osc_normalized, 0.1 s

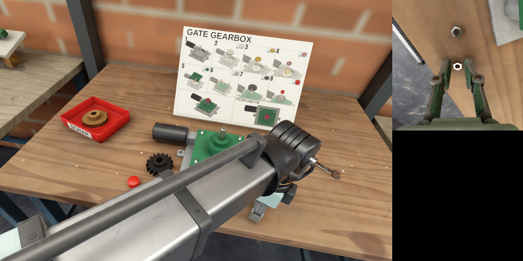R 703 -140 16, 0 0 -100, 98 19 0, 23. Base. Camera 384 -172 512, 59 44 -68, 64 -76 6

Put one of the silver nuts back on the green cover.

[0.000, 0.000, 0.000, 0.000, 0.000, 0.000, 1.00, 0.000, 0.000, 0.000]
